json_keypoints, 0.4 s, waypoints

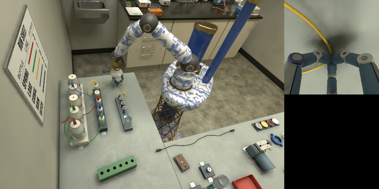R 163 -444 816, 0 1 -100, -100 0 0, 0, tips 0 -9 134, 7 4 134, -6 4 134. Base. Camera 920 17 1706, -64 -20 -74, -43 89 13
{"arm": {"points": [162.7, -445.5, 936.0, 172.9, -444.1, 816.1, 152.8, -444.2, 816.0], "thumb": [0.0, -9.1, 133.9], "index": [6.6, 4.1, 134.1], "middle": [-5.9, 4.3, 134.3]}, "base": [0.0, 0.0, 0.000]}

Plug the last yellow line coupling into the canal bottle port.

{"arm": {"points": [158.7, -449.1, 924.5, 168.6, -446.6, 804.5, 148.6, -446.6, 804.5], "thumb": [0.0, 0.4, 127.0], "index": [-4.2, -2.4, 125.6], "middle": [6.1, -3.8, 124.3]}, "base": [-0.1, 0.1, 0.000]}
